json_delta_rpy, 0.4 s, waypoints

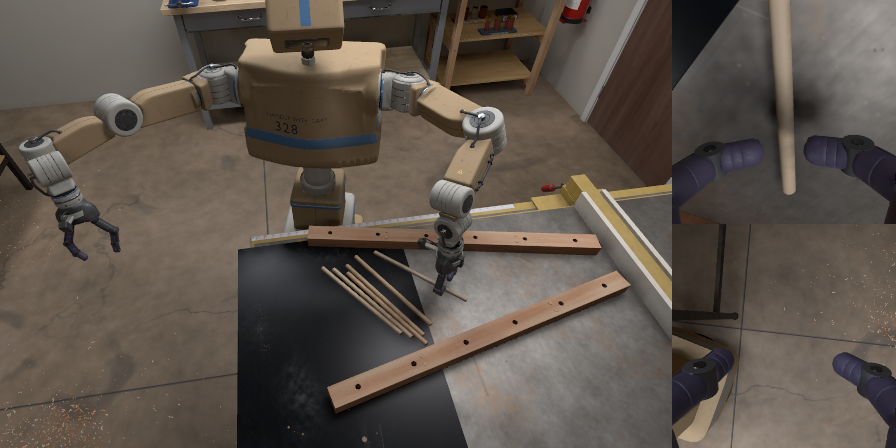R 525 -481 145, 24 17 -96, 32 -94 -9, 65, tips 0 -41 146, 0 41 147. L 460 414 25, 6 10 -99, -87 49 0, 23, tips 0 20 130, 0 -20 131. Base. Camera 1113 210 987, -66 -9 -75, -11 99 -2

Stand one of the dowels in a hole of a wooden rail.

{"right": {"position": {"x": 0.1, "y": 0.1, "z": 0.0}, "thumb": {"thumb_x": 0.0, "thumb_y": -0.2, "thumb_z": 0.0}, "index": {"index_x": 0.0, "index_y": 0.3, "index_z": 0.0}}, "left": {"position": {"x": -4.7, "y": -8.6, "z": -25.4}, "rotation": {"roll": -1.5, "pitch": 0.8, "yaw": 0.7}, "grip": 0.11, "thumb": {"thumb_x": 0.0, "thumb_y": -5.0, "thumb_z": 0.0}, "index": {"index_x": 0.0, "index_y": 5.0, "index_z": 0.0}}}
